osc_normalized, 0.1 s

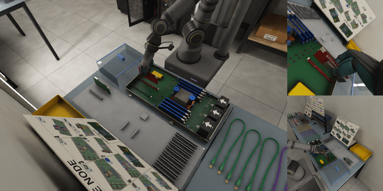R 398 -51 89, -1 -1 -100, 100 1 -1, 5, tips 13 30 105, 17 48 105, 4 49 106. Base. Camera 822 309 684, -42 -40 -81, -63 77 -5

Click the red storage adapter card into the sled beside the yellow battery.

[0.003, -0.004, -0.010, 0.000, 0.000, 0.000, 1.00, 0.000, 0.000, 0.000, 0.000, 0.000, 0.000, 0.000, 0.000, 0.000, 0.000, 0.000, 0.000]
